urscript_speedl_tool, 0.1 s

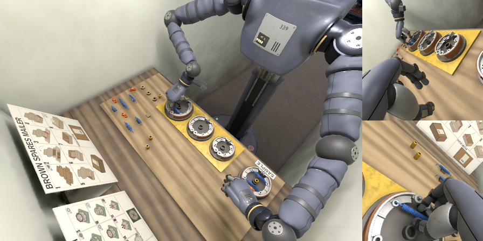R -8 738 573, -6 100 -1, -78 -6 -63, 5, tips 15 32 124, 16 61 125, 7 44 64, -10 42 57, -22 41 52. L 203 656 134, -17 97 17, 24 21 -95, 31, tips 15 -24 124, 24 -70 125, 7 -70 126, -10 -40 66, -22 -39 60. Base. Camera 800, 3 83 55, 100 -3 0

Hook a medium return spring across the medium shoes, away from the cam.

speedl(in_tool([0.000, 0.000, 0.000, 0.00, 0.00, 0.00]), a=5) # right
rq_move(236) # right
set_thumb([-0.001, -0.010, 0.001]) # right
set_index([0.000, 0.000, 0.000]) # right
set_middle([0.000, -0.001, 0.022]) # right
set_ring([0.001, -0.005, 0.019]) # right
set_little([0.004, -0.009, 0.018]) # right
speedl(in_tool([0.000, 0.000, 0.000, 0.00, 0.00, 0.00]), a=5) # left
rq_move(172) # left
set_thumb([0.000, 0.000, 0.000]) # left
set_index([0.000, 0.000, 0.000]) # left
set_middle([0.000, 0.000, 0.000]) # left
set_ring([0.000, 0.000, 0.000]) # left
set_little([0.000, 0.000, 0.000]) # left
set_base([0.000, 0.000, 0.00])
